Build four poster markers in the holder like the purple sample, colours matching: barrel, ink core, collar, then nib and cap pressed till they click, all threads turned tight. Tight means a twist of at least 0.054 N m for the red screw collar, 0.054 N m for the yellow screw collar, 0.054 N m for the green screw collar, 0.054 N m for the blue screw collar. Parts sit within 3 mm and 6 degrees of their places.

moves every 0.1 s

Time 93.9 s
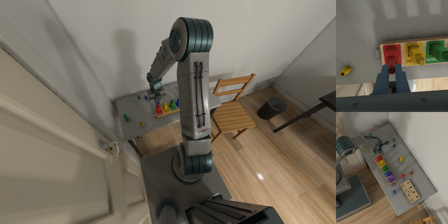C555 R483663380500600500592500538011e516537334 E481555

R500516499
hold
R500500500
hold
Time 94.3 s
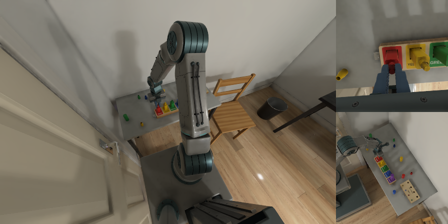C555 R483667380500600500592500539011e515539337 E481555

R500500500500500500513
hold
hold
hold
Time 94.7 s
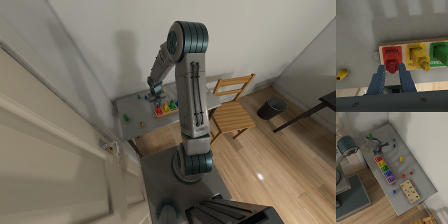C555 R483667380500600500592500539024e515539337 E481555

hold
hold
hold
R500490500
R499478501500498500500
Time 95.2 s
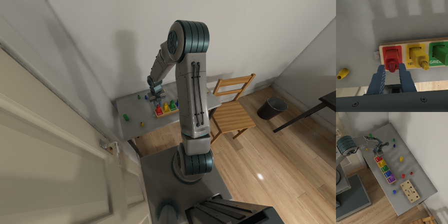C556 R483664379500600500592500539024e515539336 E481555

R496463506500489500500
R491458514500478500516
R479475528500467500500
R470501539500458500500
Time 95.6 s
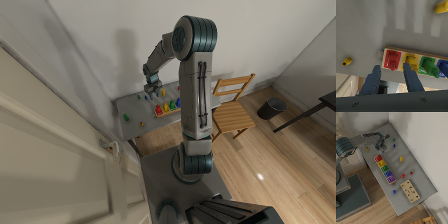C555 R477652388500600501573499569040e518536334 E481555

R467522543499453500500
R469530541500451501500e496547546
R470534538500451501500e495552544
R470536538501452501500
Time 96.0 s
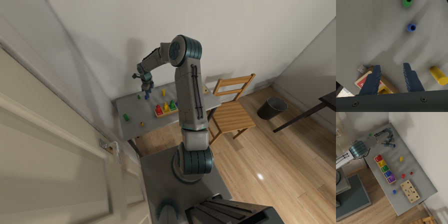C555 R464664404500600499512501599040e516554351 E481555

R470537539501456500500
R472535536501462500500
R478528528500473500500
R485519519500484500500
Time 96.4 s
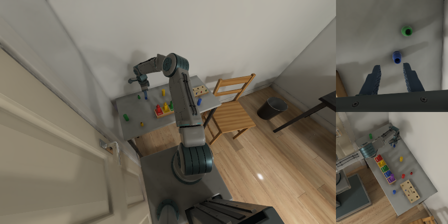C556 R454676418501600499465501594040e510576363 E481555

R492509510501493500500
hold
hold
hold
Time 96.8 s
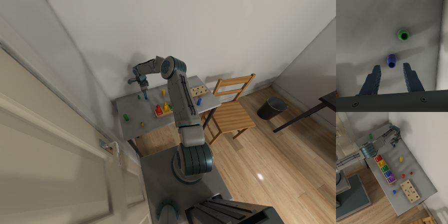C555 R453677419501600500461500592040e508580364 E481555

R501508500
R502516500
R502525500
R501527500
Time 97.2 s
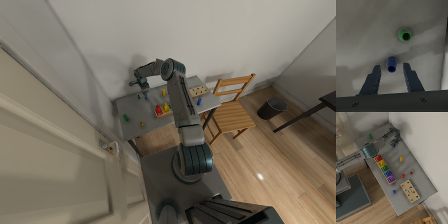C555 R453685420501600500461500592040e507583365 E481555

R501524499
R501517500
hold
R500502500
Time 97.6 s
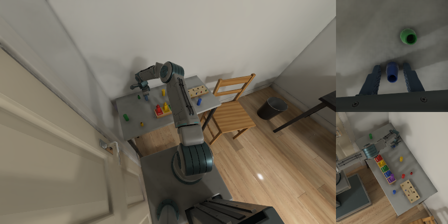C556 R453691420501600500461500592040e506588366 E481555

hold
R500500500500500500477
hold
hold
hold
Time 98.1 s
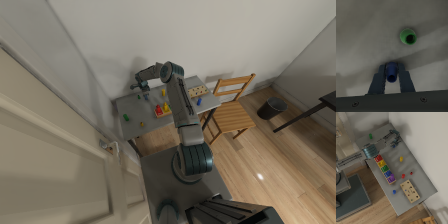C555 R453691420501600500461500592021e506588366 E481555

hold
hold
R502489499500498500500
R507477498499494500500
R525468492498485500500
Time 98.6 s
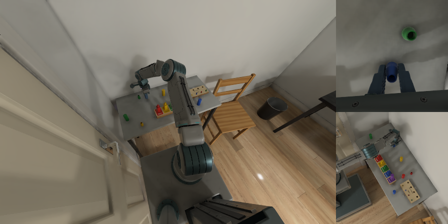C555 R455685419501600499456501590021e508584366 E481555

R545469485497475499500e543467494
R558471481497466498500e552466491
R563473479497461497500e552468488
R563475479497457496500e550469484
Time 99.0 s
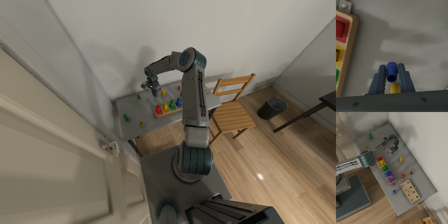C556 R479673411505600497419506558021e527570362 E481555

R564475480497454495500e547471481
R565475481498454494500e545471476
R564475481499456495500e544470471
R562476481500461495500e542471467
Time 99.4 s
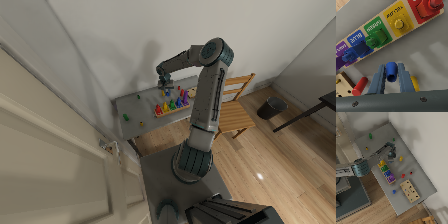C555 R505663402514599501401514498021e546558352 E481555

R559479482500467496500
R545490486500477497500
R529501491500486498500
R513505497500493499500
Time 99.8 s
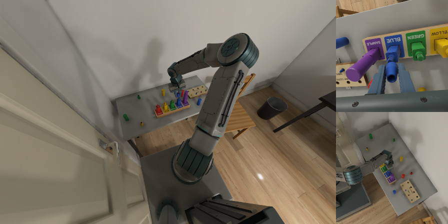C555 R521660397517598506406518471021e558550341 E481555

hold
hold
hold
R501500499500500499500
R503502498499500499500
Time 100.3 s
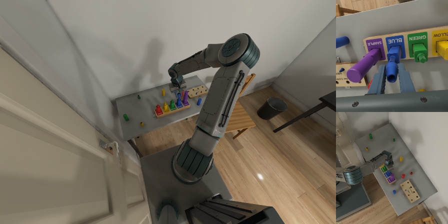C556 R523660397517598506407518468021e559550341 E481555

R503505498499500499500
R501508499
R499510500
R499510500
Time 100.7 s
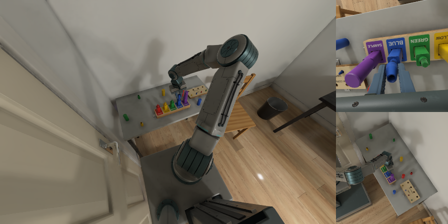C556 R523663397518598505407519468021e558552342 E481555

R499509500
R499507500
R501505500
R502502500
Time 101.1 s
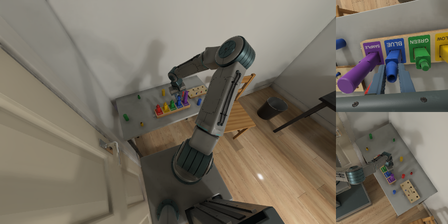C555 R523666397518598505407519468021e558553344 E481555

R503500501500500501500
R503500501500500502500
R501501501498500506500
R499501500497500509500
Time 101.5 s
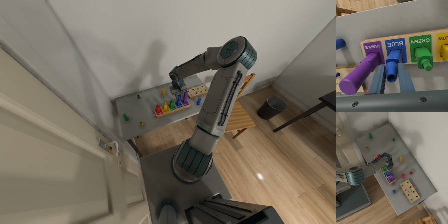C555 R524666397514599504406515468021e561554343 E481555

R499502500496500511500
R499502499497500509500
R499501499498500506500
hold
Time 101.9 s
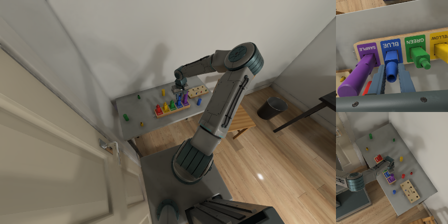C556 R523667397503600500405503468021e567558342 E481555

hold
R500501500500525500500
R500501500500550500500
R500501500500562499500e480486500
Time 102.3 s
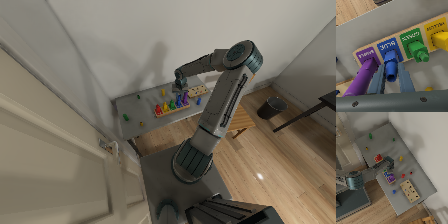C555 R523667397501600500400501501021e564555342 E481555

R500501500500562499500
R500501500501562500500
R500501500501562499500
R500501500501562499500
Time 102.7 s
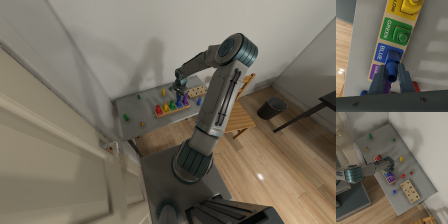C555 R523667397501600500429501571021e555550342 E481555

R500501500500562499500
R500502500501562499500
R500502500501562499500
R500502500501562499500e479494500
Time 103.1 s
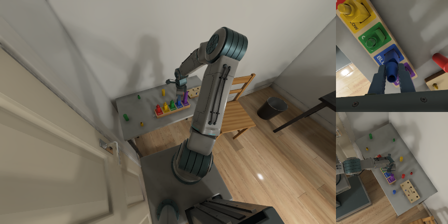C555 R523667397502600500510500599021e545545341 E481555

R500502500500562500500
R500502500501562500500
R500502500501562499500
R500502500501562499500
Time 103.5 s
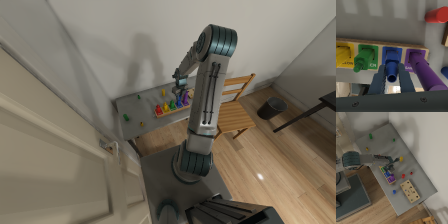C555 R523667397501600500589499545021e536543341 E481555

R501502500501562499500
R501502500501562499500
R501502500501562499500
R501502500501562499500
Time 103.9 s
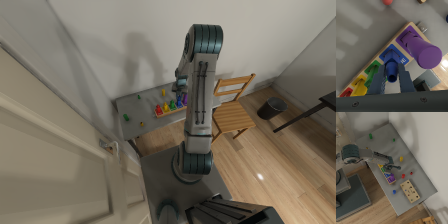C555 R523667397501600500595499469021e527542341 E481555

R501502500500562499500
R501503500500562499500e479502501
R501503500501562499500
R501503500501562499500
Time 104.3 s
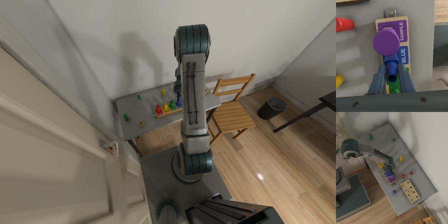C555 R523667397501600500526500403021e518543341 E481555

R501503499501562499500
R501503500501562499500
R501503499501563498500
R501503500501563499500
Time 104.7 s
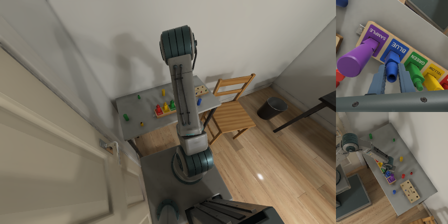C555 R523667397501600500441501419021e507544341 E481555

R501503500501562499500e478508501
R502502500501562499500
R502502500501558498500
R501502500501537498500
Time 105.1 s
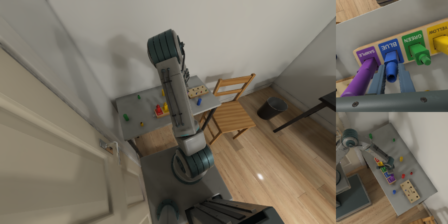C555 R523667397500600500401500484021e498547341 E481555

R501502499501515499500
hold
hold
R501501500499499499510
